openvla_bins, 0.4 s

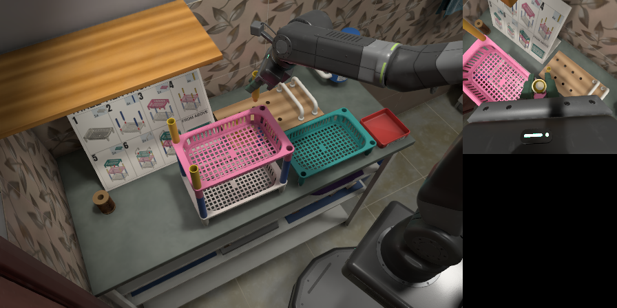R 54 -179 924, -48 32 82, 34 -79 51, 19. Camera 1000, -2 -55 -83

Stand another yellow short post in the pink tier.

143 138 138 128 128 128 3
